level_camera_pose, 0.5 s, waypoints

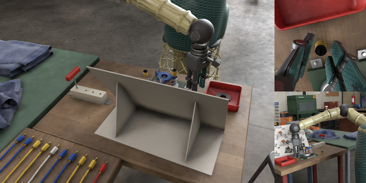R 200 614 804, 0 100 0, -80 0 -59, 32. Camera 658, -4 62 78, 100 7 0
R550654451500600500420500441032

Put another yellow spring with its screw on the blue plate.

R550658451500600500419500441032
